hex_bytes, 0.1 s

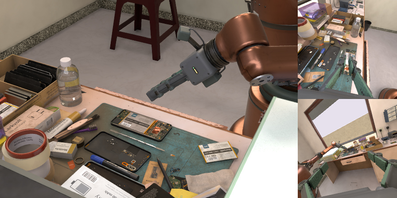R 76 347 1583, -18 7 -98, -97 15 19, 138. L 17 522 787, -67 69 27, 46 10 88, 11. Camera 1419, 0 57 82, 100 1 0

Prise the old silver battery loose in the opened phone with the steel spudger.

8008007FF8008008000007DC7A08927B97A67F5EAB
